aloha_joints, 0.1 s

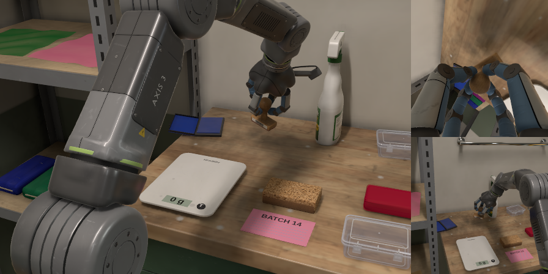R joints 47 37 -9 77 -146 -48 -9, 495 -475 122, 49 -9 -87, -38 87 -30, 19, tips 0 -16 145, 19 -1 146, -1 19 145, -17 0 145. Camera -439 3 566, 84 -29 -45, -35 -94 -4
[0.812, 0.646, -0.150, 1.344, -2.544, -0.839, -0.156, 0.13, 0.000, -0.016, 0.145, 0.019, -0.001, 0.146, -0.001, 0.019, 0.145, -0.017, 0.000, 0.145]

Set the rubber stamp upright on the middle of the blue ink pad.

[0.559, 0.693, -0.328, 1.265, -2.547, -0.797, 0.162, 0.03, 0.000, -0.008, 0.141, 0.002, 0.004, 0.137, 0.003, 0.002, 0.137, -0.003, 0.001, 0.138]
